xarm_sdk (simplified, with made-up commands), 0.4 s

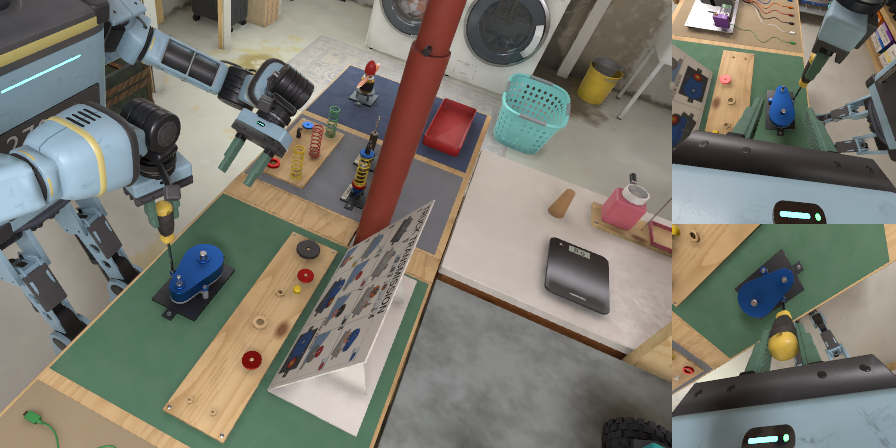R 388 -43 216, 0 0 -100, -36 -93 0, 32. L 467 89 270, -13 -78 -61, -99 16 -1, 55. Base. Camera 841 -521 884, -17 68 -71, 91 39 16
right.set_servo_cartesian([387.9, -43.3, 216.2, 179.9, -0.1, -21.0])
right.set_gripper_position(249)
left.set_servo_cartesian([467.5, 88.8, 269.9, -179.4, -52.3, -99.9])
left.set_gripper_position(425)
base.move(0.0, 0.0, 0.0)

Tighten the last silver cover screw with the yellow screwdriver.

right.set_servo_cartesian([388.2, -42.3, 214.1, 180.0, -0.2, -54.6])
right.set_gripper_position(2)
left.set_servo_cartesian([467.7, 88.9, 269.2, -179.5, -52.4, -99.9])
base.move(0.1, -0.2, 0.0)
